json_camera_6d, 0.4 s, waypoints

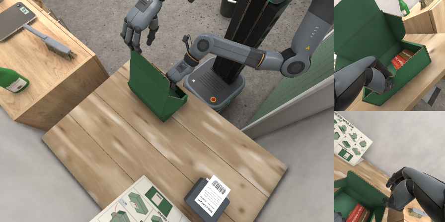R -74 -210 539, -12 44 89, -71 59 -39, 30, tips 17 24 123, 26 70 124, 6 70 125, -15 70 121. L 27 -126 780, -9 42 90, 79 -53 32, 0, tips 18 -39 123, 24 -53 125, 6 -52 124, -13 -51 120. Base. Camera 754, -2 -34 -94
{"right": {"position": [-0.074, -0.210, 0.539], "rotation": [0.693, 0.678, -0.243, -0.711, 0.588, -0.386], "gripper": 0.030, "thumb": [0.017, 0.024, 0.123], "index": [0.026, 0.070, 0.124], "middle": [0.006, 0.070, 0.125], "ring": [-0.015, 0.070, 0.121]}, "left": {"position": [0.027, -0.126, 0.780], "rotation": [-0.610, -0.739, 0.284, 0.787, -0.525, 0.324], "gripper": 0.000, "thumb": [0.018, -0.039, 0.123], "index": [0.024, -0.053, 0.125], "middle": [0.006, -0.052, 0.124], "ring": [-0.013, -0.051, 0.120]}, "base": [0.000, 0.000, 0.000]}

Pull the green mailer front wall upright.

{"right": {"position": [-0.070, -0.202, 0.536], "rotation": [0.661, 0.703, -0.264, -0.742, 0.558, -0.372], "gripper": 0.030, "thumb": [0.017, 0.023, 0.123], "index": [0.025, 0.070, 0.124], "middle": [0.006, 0.070, 0.125], "ring": [-0.014, 0.070, 0.121]}, "left": {"position": [0.027, -0.126, 0.780], "rotation": [-0.610, -0.739, 0.284, 0.787, -0.525, 0.324], "gripper": 0.000, "thumb": [0.022, -0.063, 0.112], "index": [0.023, -0.038, 0.119], "middle": [0.006, -0.046, 0.121], "ring": [-0.013, -0.048, 0.120]}, "base": [0.000, 0.000, 0.000]}
